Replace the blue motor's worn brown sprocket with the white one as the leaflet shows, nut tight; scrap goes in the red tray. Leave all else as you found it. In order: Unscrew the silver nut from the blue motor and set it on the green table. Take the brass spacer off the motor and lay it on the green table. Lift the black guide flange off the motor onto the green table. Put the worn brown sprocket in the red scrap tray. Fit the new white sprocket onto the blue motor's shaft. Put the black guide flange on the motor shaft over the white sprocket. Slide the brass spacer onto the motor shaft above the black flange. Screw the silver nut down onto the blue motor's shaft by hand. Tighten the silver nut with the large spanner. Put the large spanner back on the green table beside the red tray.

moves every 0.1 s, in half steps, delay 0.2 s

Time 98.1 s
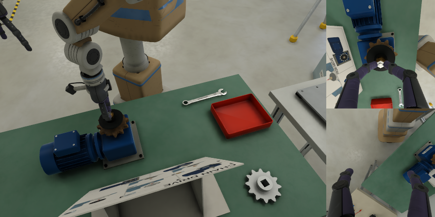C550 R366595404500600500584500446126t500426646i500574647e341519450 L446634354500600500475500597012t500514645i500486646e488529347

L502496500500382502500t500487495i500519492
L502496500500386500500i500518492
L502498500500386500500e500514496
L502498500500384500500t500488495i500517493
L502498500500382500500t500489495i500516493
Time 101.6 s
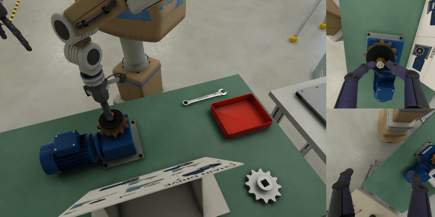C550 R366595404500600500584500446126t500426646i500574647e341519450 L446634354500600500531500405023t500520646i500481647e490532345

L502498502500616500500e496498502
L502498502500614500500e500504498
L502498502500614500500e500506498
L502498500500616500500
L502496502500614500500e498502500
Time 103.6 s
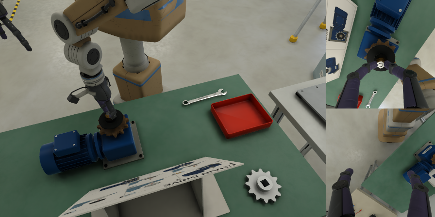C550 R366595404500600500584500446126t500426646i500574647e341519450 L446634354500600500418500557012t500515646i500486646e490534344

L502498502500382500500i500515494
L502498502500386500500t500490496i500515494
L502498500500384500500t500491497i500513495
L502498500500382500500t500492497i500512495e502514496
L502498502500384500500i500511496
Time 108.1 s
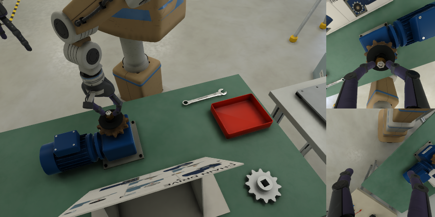C550 R366595404500600500584500446126t500426646i500574647e341519450 L446634354500600500405500530023t500520646i500480646e489530346

L502496502500616500500e502506498
L502498502500606500500
L502498500500568500500t500498499i500503499
L502498502500522500500t500492496i500514494
L502498502500458500500t500485493i500522489
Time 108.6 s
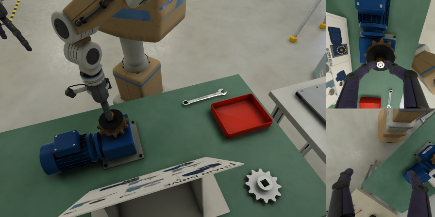C550 R366595404500600500584500446126t500426646i500574647e341519450 L446634354500600500470500595016t500516646i500484647e488530346

L502496502500408500500t500484493i500523489
L502496502500388502500t500484493i500524488
L502496502500384502500t500483492i500526487
L502496502500384500500t500482492
L502496502500386500500
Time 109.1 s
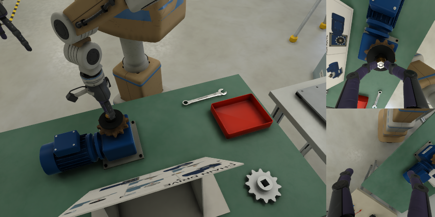C550 R366595404500600500584500446126t500426646i500574647e341519450 L446634354500600500424500565012t500515645i500486645e490534345

L502496502500384500500e500514496
L502498502500384500500
L502496502500386500500t500484493i500524488
L502496502500384500500e504508496
L502496500500384500500t500485493i500523489
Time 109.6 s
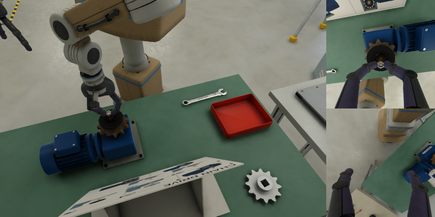C550 R366595404500600500584500446126t500426646i500574647e341519450 L446634354500600500407500462012t500514645i500486646e492538343

L502496500500386500500
L502498502498382500500t500485494e502512496
L502498502498386500500
L502496502500386500500t500486494i500522490e498506500
L504496502500384502500e496492504
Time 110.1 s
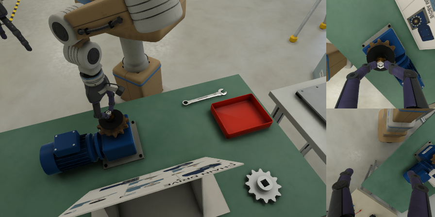C550 R366595404500600500584500446126t500426646i500574647e341519450 L446634354500600500482500402012t500514645i500486646e492541342

L504498502500384500500t500487494i500521490
L502496502500384500500i500520491e498506500
L502496502500386500500t500488495e494494503
L502498502500386500500i500519491
L502496502500384500500e498506500
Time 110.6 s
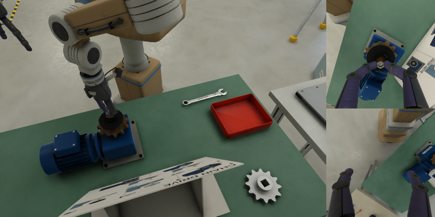C550 R366595404500600500584500446126t500426646i500574647e341519450 L446634354500600500579500439012t500514645i500486646e492541342

L502496502500382500500e500494500
L502498502500386500500
L502496502500394500500t500491496i500515494e498508500
L502496502500430500500t500497499i500505498
L502498502500480500500t500501500i500499500
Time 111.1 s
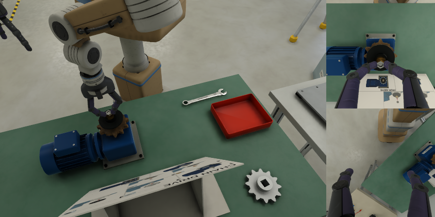C550 R366595404500600500584500446126t500426646i500574647e341519450 L446634354500600500591500541012t500514645i500486646e492541342

L502498502500540500500t500503500i500497500
L502498502500592500500t500503500i500497500
L502498502500614500500e496484504
L502496502500616500500
L502496502500614500500
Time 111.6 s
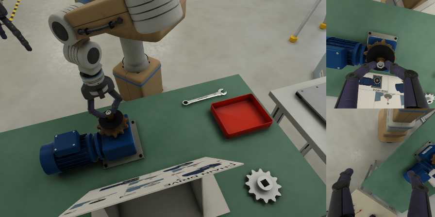C550 R366595404500600500584500446126t500426646i500574647e341519450 L446634354500600500592500539017t500517645i500483646e492541342

L502498502500614500500e493482505
L502498502500616500500t500501500i500499500
L502496502500616500500t500502500i500498500
L502496502500616500500
L502498502500618500500e491484507
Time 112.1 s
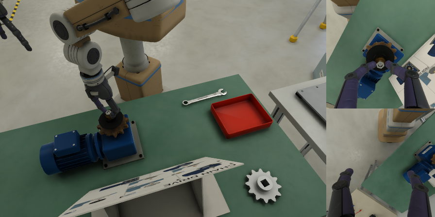C550 R366595404500600500584500446126t500426646i500574647e341519450 L446634353500600500569500428020t500519646i500482646e491535344

L502498502500614500500i500499501
L502498502500614500500e489482509
L502496502500614500500
L502496502500614502500e498498502
L502498502500614502500
